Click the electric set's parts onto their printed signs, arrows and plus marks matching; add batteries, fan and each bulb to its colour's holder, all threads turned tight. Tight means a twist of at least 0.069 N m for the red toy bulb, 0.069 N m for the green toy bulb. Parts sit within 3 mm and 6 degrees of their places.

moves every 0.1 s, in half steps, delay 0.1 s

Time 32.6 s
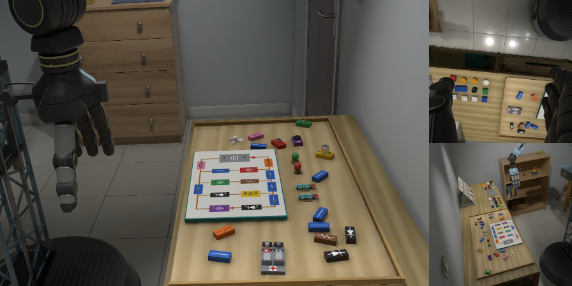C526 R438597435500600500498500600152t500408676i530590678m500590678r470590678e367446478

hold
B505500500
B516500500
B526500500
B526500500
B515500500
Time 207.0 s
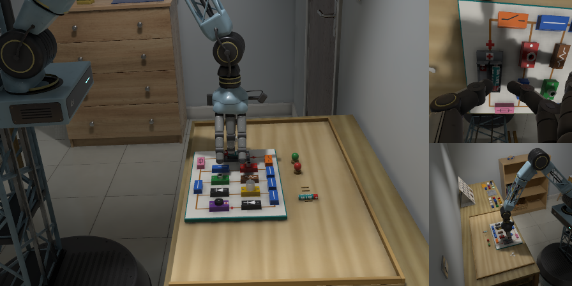C526 R504656573498600495498495400023t500475675i530615665m500522678r470617663e444489589

R500514485i500506495r500504497
R501522496i500505496
R500526500i500505496r500501499
R500524500t500499501i500505496
R500524498t500497502i500505496
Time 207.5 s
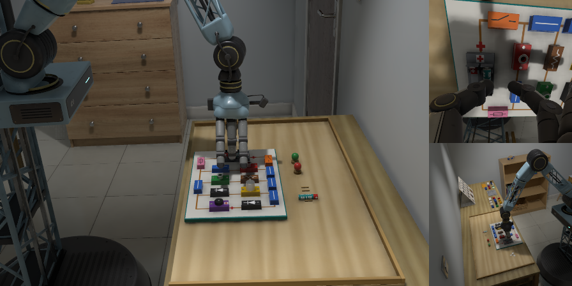C526 R505658570499600494498494400023t500477674i530620661m500523678r470624658e446491588

Rt500496503
R499522494t500495503
Rt500494504i500502498
R499518496t500493504
R499504496t500493504
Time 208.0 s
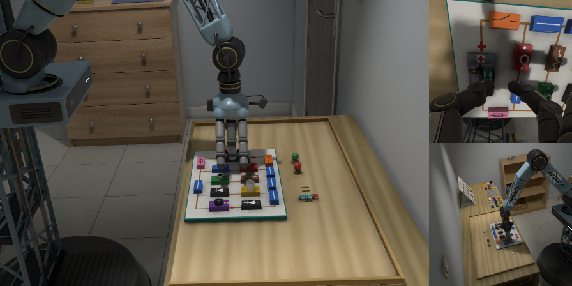C526 R505658570499600495498495400022t500477674i530623659m500523678r470625657e446491587

R501486496t500493504i500503497
R512472489t500494503
R525464477t500499500
R549474450500500500500t500503498e507508469
R574490426502500500500e526526446
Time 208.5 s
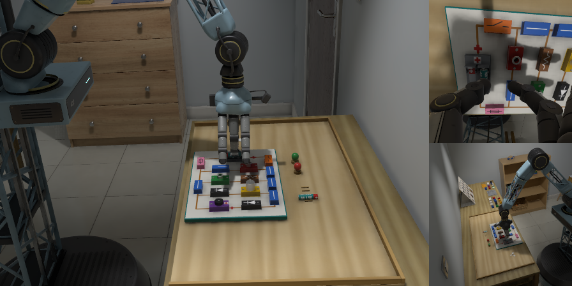C526 R507653567499600494498494400028t500471678i530622659m500523678r470625657e444489588

R585498410504500499500
R587500410504500499500
R587500412503500497500
R588502409503500497500
R588502409503500497500
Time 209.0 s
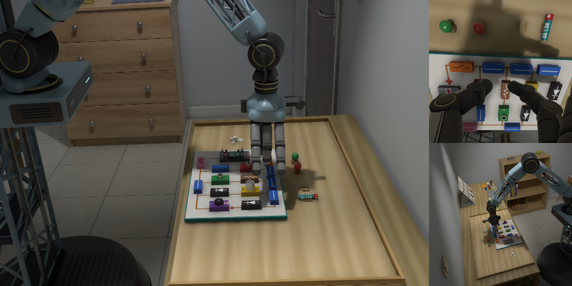C526 R529651546499600497498497400025t500474676i530622659m500523678r470625657e453500573

R583506413503500497500
R572522426503500495500
R556536443
R533544467
R515542486500500498500
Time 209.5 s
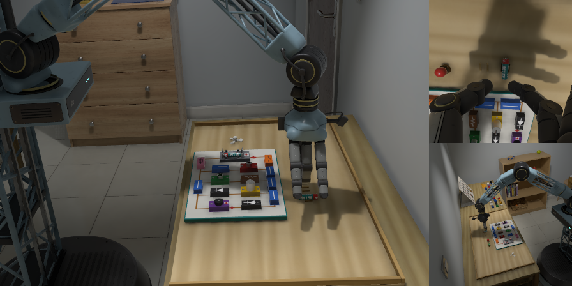C526 R551657524500600500498500400025t500474676i530622659m500523678r470625657e465520558

R504526499
hold
hold
hold
R498516500t500502500i500502498m500498500
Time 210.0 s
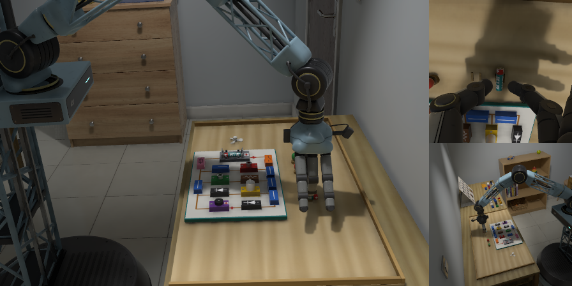C526 R552661523501600500498500400025t500474676i530622659m500523678r470625657e466522557

R499528502t500505500m500495500
R499532502
R500524500t500505500i500503497m500495500
R498514500t500505500m500495500
Rt500505500m500495500
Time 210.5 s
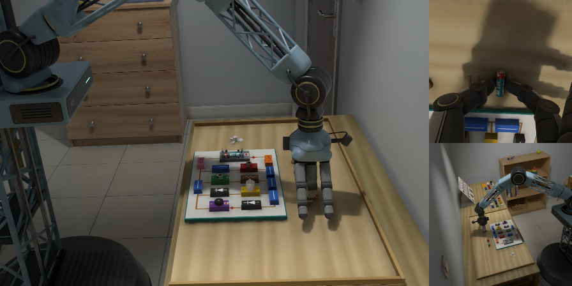C526 R551667523501600500498500400016t500479676i530621660m500518678r470625657e467525557

Rt500505500m500495500
Rt500505500m500499500
Rt500501500m500498499
R500504500t500503499i500503497m500494498r500498502
Rt500504498i500500499m500490496r500494505
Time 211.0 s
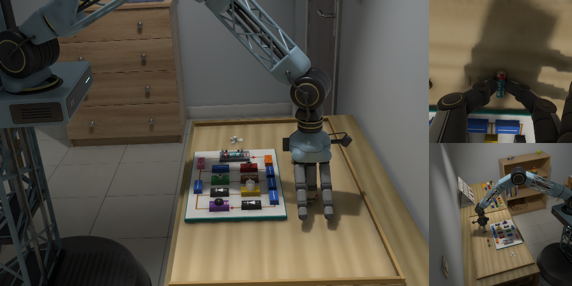C526 R551667523501600500498500400009t500483676i530621661m500515679r470625657e467525557

Ri500498501r500493506
Rt500505498i500498502r500492506
Rm500492497r500492506
R498498500i500501499r500493505
R497478503r500493505
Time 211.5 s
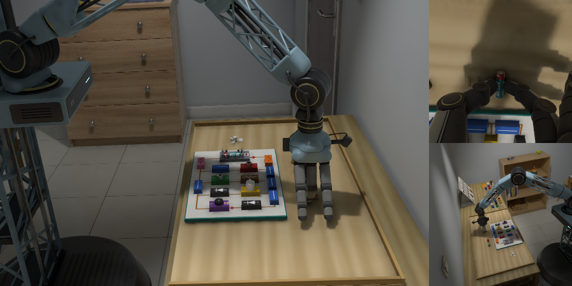C526 R551667523501600500498500400007t500483676i530615665m500514678r470615664e467525557

R492452510496500501500e481462513
R474436536492500500500e471434540
R455438565490500501500
R438456588486500502500
R429478594484500502500
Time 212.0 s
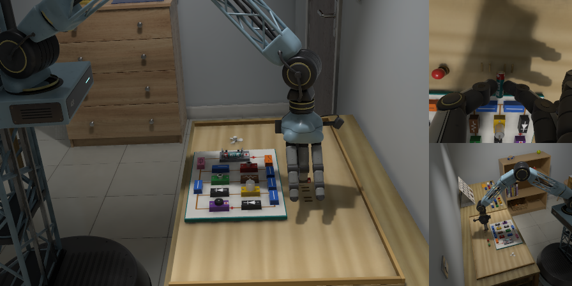C526 R546656531501600495498495400007t500483676i530612668m500514678r470609669e462513565

R428494597484500502500e473444598
R429498592484500502500e474456593
R432500589484500502500e475464587
R434500591484500502500e473468571
R433500593484500502500e471470555
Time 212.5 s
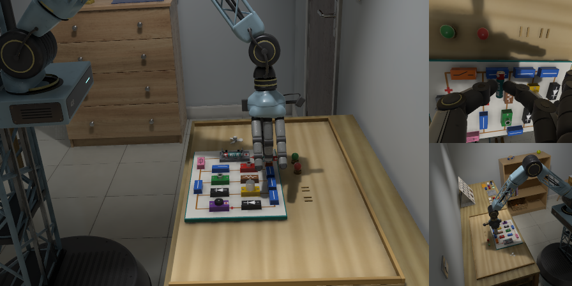C526 R527653555501598481498481402007t500483676i530612668m500514678r470609669e454498590

R430502596484500502500e471474547
R433502593486500502500e475480548
R439506584488502503500e480486559
R454514561492502502500e491498562
R472526538e505512552
